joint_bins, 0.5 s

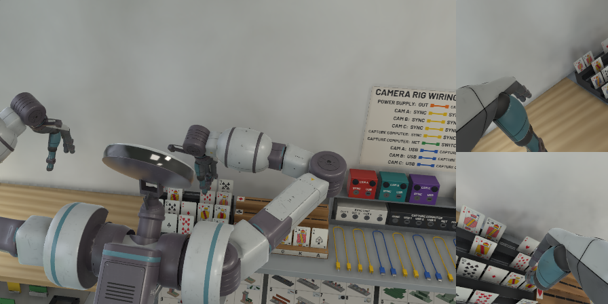R joints 143 37 -87 123 -103 101 -89, 635 -49 176, -11 -8 -99, 98 -16 -9, 3, tips 21 41 153, 24 75 155, 9 54 92. L joints 123 96 -45 128 96 -92 34, 490 450 304, 0 0 -100, -100 0 0, 119, tips 21 14 152, 30 -130 154, 6 -130 154. Torso joints 280. Camera -953 -417 1117, 88 16 -44, 20 -98 4

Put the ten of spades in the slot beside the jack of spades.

126 82 121 113 117 130 158 7 128 128 128 128 128 128 128 128 128 128 128 128 128 128 128 128 255 128 128 128 128 128 128 128 128 128 129
